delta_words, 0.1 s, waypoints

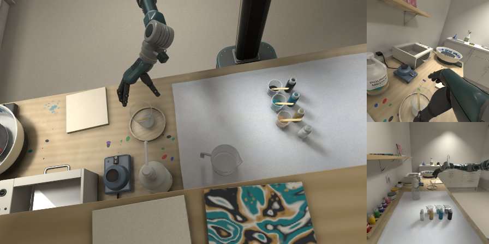R -233 746 402, 1 89 -45, -93 -16 -32, 96, tips 16 -12 123, 21 106 124, 4 106 125, -13 106 122, -27 101 104. Camera 930, -11 92 38, 99 11 0

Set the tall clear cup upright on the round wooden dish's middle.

R right 13 up 17 away 19 tipaway 0t500499500i500500500m500500500r500500500l499503498
